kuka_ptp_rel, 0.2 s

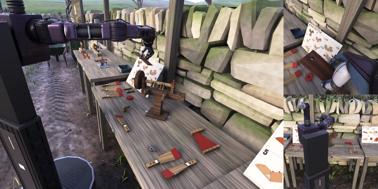R joints 96 66 -101 62 109 -60 18, 553 -426 358, -11 45 -89, 92 -29 -26, 45, tips 13 8 104, 20 65 105, 5 65 105, -9 36 47, -18 35 43. Torso joints 812. Base. Camera -454 -873 617, 82 37 -44, 42 -91 3

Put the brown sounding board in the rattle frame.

PTP_REL {A1 -1.14, A2 7.12, A3 2.41, A4 2.64, A5 2.05, A6 -0.75, A7 -8.61}
GRIP(30.1)
